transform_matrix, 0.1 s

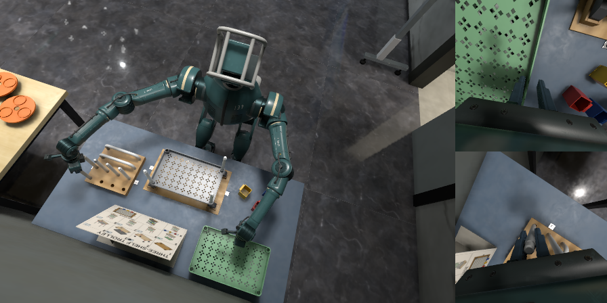R 579 -606 805, 19 -18 -96, -71 -70 -1, 16. L 624 256 754, 0 -1 -100, -100 1 0, 26. Base. Camera 763 111 1949, -42 -3 -91, -30 95 10
right matrix: 0.674 -0.713 0.194 0.579 -0.689 -0.701 -0.185 -0.606 0.268 -0.009 -0.963 0.805; gripper: 0.016
left matrix: -0.009 -1.000 -0.004 0.624 -1.000 0.009 -0.008 0.256 0.008 0.004 -1.000 0.754; gripper: 0.026
base: 0.000 0.000 0.000

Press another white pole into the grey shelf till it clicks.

right matrix: 0.668 -0.719 0.192 0.577 -0.695 -0.695 -0.187 -0.602 0.268 -0.009 -0.963 0.844; gripper: 0.000
left matrix: -0.009 -1.000 -0.004 0.624 -1.000 0.009 -0.008 0.255 0.008 0.004 -1.000 0.753
